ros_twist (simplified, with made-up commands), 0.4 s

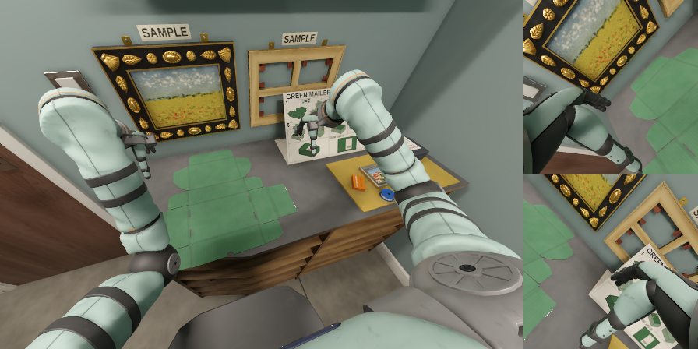R 473 -291 241, 0 0 -100, 100 0 0, 81, tips 13 -10 103, 18 89 104, 3 90 105. L 513 145 241, 0 0 -100, -100 0 0, 81, tips 13 10 103, 18 -89 104, 3 -89 105. Base. Head -18 44. Camera 109 -27 564, 63 -22 -74, -31 -95 2

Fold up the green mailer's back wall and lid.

right_twist: {linear: {x: 0.000, y: 0.000, z: 0.000}, angular: {x: 0.00, y: 0.00, z: 0.00}}
right_gripper: {position: 0.081}
right_thumb: {thumb_x: 0.000, thumb_y: 0.000, thumb_z: 0.000}
right_index: {index_x: 0.000, index_y: 0.000, index_z: 0.000}
right_middle: {middle_x: 0.000, middle_y: 0.000, middle_z: 0.000}
left_twist: {linear: {x: 0.000, y: 0.000, z: 0.000}, angular: {x: 0.00, y: 0.00, z: 0.00}}
left_gripper: {position: 0.062}
left_thumb: {thumb_x: 0.000, thumb_y: 0.000, thumb_z: 0.000}
left_index: {index_x: -0.010, index_y: 0.000, index_z: 0.000}
left_middle: {middle_x: 0.004, middle_y: 0.121, middle_z: -0.102}
cmd_vel: {linear: {x: 0.000, y: 0.000}, angular: {z: 0.000}}
head: {pan: 0.00, tilt: 0.00}
